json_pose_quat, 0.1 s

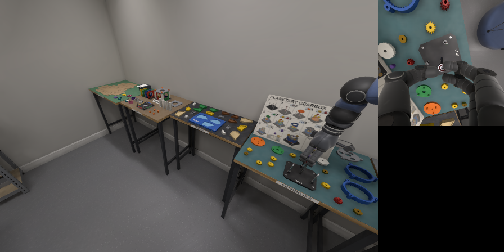R 474 -678 105, 0 1 -100, -30 95 1, 6, tips 0 -15 158, 15 13 160, -15 13 160. Base. Camera 140 -25 615, 82 -15 -56, -18 -98 -1
{"arm": {"position": [0.474, -0.678, 0.105], "rotation": [0.000, 0.154, -0.988, -0.005], "gripper": 0.006, "thumb": [0.000, -0.015, 0.158], "index": [0.015, 0.013, 0.160], "middle": [-0.015, 0.013, 0.160]}, "base": [0.000, 0.000, 0.000]}

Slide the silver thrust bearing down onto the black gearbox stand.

{"arm": {"position": [0.475, -0.678, 0.105], "gripper": 0.000, "thumb": [0.000, -0.012, 0.157], "index": [0.015, 0.010, 0.159], "middle": [-0.015, 0.010, 0.159]}}
